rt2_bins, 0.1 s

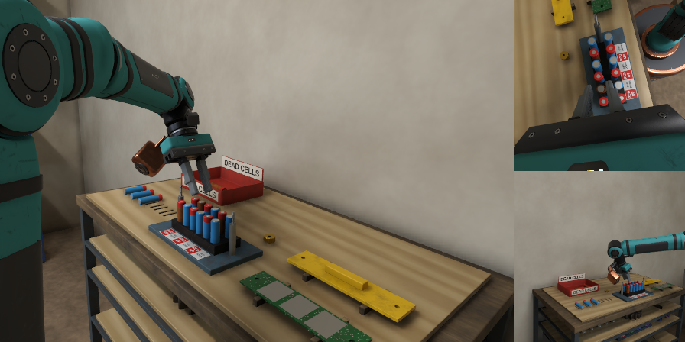R 583 -47 119, -33 -42 -84, -79 62 0, 25. Base. Camera -169 -297 377, 95 16 -26, 18 -98 5

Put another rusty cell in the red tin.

0 128 128 128 128 127 128 198 128 128 128
